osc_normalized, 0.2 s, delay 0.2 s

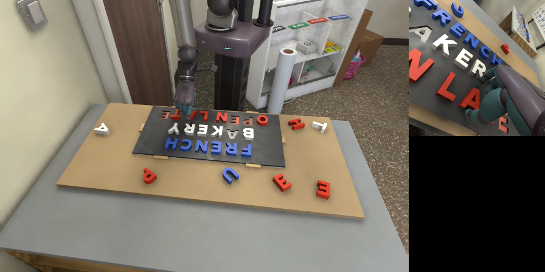R 415 51 45, 0 0 -100, 93 38 0, 36, tips 14 11 125, 15 80 126, 7 44 64, -10 42 57, -22 41 52. Base. Camera 1029 491 682, -60 -36 -71, -50 86 -2

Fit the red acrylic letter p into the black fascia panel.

[0.093, 0.011, 0.068, 0.000, 0.000, 0.077, 0.09, 0.006, 0.008, 0.000, -0.001, -0.007, 0.001, -0.006, 0.001, 0.017, 0.000, 0.000, 0.000, 0.003, -0.002, 0.011, 0.000, 0.000, 0.000]
